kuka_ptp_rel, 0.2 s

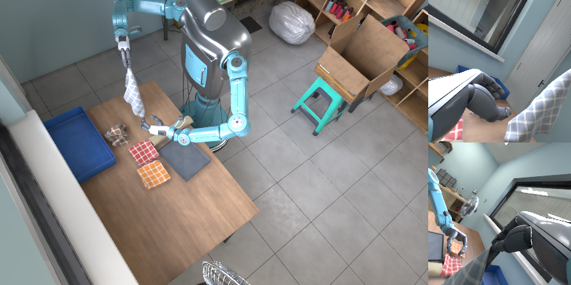R joints 91 51 -65 114 95 -35 3, 514 -53 378, 22 57 -79, 43 67 60, 0, tips 13 41 125, 20 48 125, 4 50 126. L joints 83 59 -105 97 45 25 103, 538 137 180, -5 -97 -24, -99 8 -14, 30, tips 15 -24 124, 21 -69 126, 4 -69 125. Torso joints 256. Base. Camera 932 908 1505, -39 -31 -87, -78 61 13

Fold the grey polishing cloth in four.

R: PTP_REL {A1 -1.00, A2 -2.90, A3 2.92, A4 -5.70, A5 11.72, A6 -7.04, A7 -13.45}
L: GRIP(30.3)
